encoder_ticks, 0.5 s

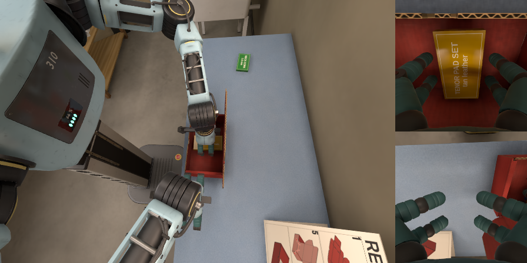R joints 108 53 -125 124 87 -67 -21, 383 -195 130, 0 0 -100, 2 100 0, 34, tips 19 -25 109, 19 25 110, -19 25 110, -19 -25 109. L joints 69 20 -98 95 68 -77 -13, 405 19 33, 1 0 -100, 3 100 0, 74, tips 19 45 131, 19 -46 131, -19 -44 131, -19 44 131. Torso joints 793. Base. Camera 458 -211 682, -13 39 -91, 99 6 -12
3279,2656,621,3462,3039,1287,1813,34,19,-25,109,19,25,110,-19,25,110,-19,-25,109,2835,2273,930,3126,2824,1173,1902,74,19,45,131,19,-46,131,-19,-44,131,-19,44,131,793,0,0,2048

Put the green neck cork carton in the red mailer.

3278,2656,620,3462,3037,1288,1814,34,19,-25,109,19,25,110,-19,25,110,-19,-25,109,2884,2293,960,3184,2869,1123,1919,76,19,47,131,19,-46,131,-19,-46,131,-19,46,131,793,0,0,2048
